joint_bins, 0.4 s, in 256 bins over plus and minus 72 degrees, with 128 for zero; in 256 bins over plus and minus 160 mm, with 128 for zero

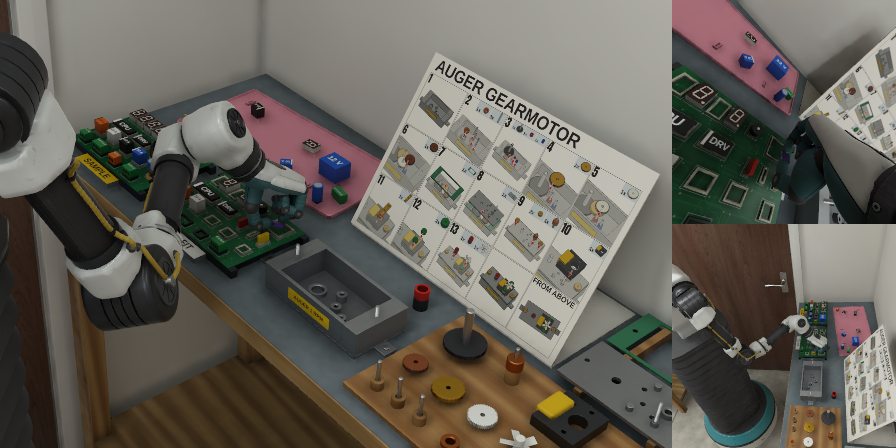R joints 10 20 88 -12 -80 48, 444 -449 28, -12 -7 -99, 63 -78 -2, 6, tips 18 32 106, 18 61 108, 6 45 64, -10 42 57, -22 41 52. Torso joints 447. Base. Camera -955 -534 1039, 81 0 -58, 4 -100 6

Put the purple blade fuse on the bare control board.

127 125 132 124 128 128 7 127 127 129 128 128 128 128 128 128 128 128 128 128 128 128 128 128 128 128
